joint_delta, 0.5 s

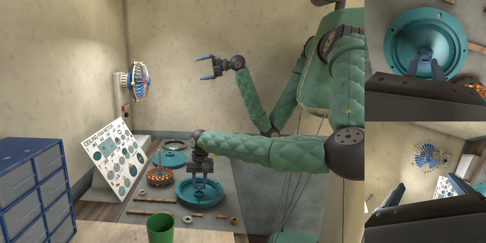R joints 19 -6 -27 134 -21 -76 78, 701 1 1347, 98 11 -17, -10 -42 -90, 110. L joints 16 63 -40 110 57 -80 -39, 588 455 882, 0 0 -100, 97 26 0, 32. Torso joints 900. Base. Camera 402 1270 1403, 30 -92 -27, -95 -31 0

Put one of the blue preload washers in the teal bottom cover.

L496495496489493510495490 B500500500
